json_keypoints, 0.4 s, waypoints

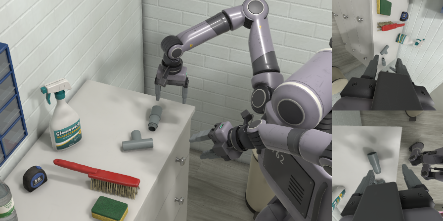R 263 -514 121, 0 -2 -100, -83 55 -1, 80. L 334 -159 233, 49 -64 -59, 36 -47 81, 50. Camera 869 820 1325, -31 -69 -65, -92 40 0
{"right": {"points": [262.6, -511.4, 240.8, 304.2, -541.1, 121.3, 220.9, -486.1, 120.3]}, "left": {"points": [274.9, -81.8, 304.0, 346.2, -174.9, 261.1, 321.2, -142.2, 205.0]}}

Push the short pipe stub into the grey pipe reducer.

{"done": true}
